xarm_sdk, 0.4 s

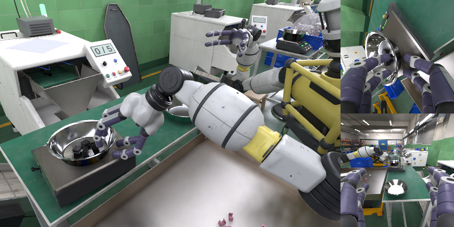R 472 -432 347, 77 63 -7, 64 -77 2, 202, tips 29 -117 235, 29 116 235, -29 116 235, -29 -116 235. L 1055 223 155, 65 -8 -76, -75 9 -65, 42, tips 30 32 234, 29 -35 234, -29 -33 234, -29 33 234. Camera 921 859 680, -10 -84 -53, -100 9 5
right.set_servo_cartesian([472.3, -431.6, 347.1, 166.0, -85.9, 53.5])
right.set_gripper_position(850)
right.move_thumb(29.5, -116.6, 234.6)
right.move_index(29.5, 116.4, 234.7)
right.move_middle(-29.5, 116.4, 234.7)
right.move_ring(-29.5, -116.4, 234.7)
left.set_servo_cartesian([1054.6, 222.7, 155.4, -139.2, -0.1, -97.2])
left.set_gripper_position(175)
left.move_thumb(29.6, 32.3, 234.3)
left.move_index(29.5, -34.8, 234.4)
left.move_middle(-29.5, -32.9, 234.3)
left.move_ring(-29.5, 33.0, 234.3)

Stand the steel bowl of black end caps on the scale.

right.set_servo_cartesian([472.2, -431.5, 347.2, 166.0, -85.9, 53.5])
left.set_servo_cartesian([1038.9, 224.9, 174.7, -139.2, -0.1, -97.2])
left.set_gripper_position(163)
left.move_thumb(29.7, 32.1, 234.5)
left.move_index(29.5, -32.3, 234.9)
left.move_middle(-29.5, -33.0, 234.3)
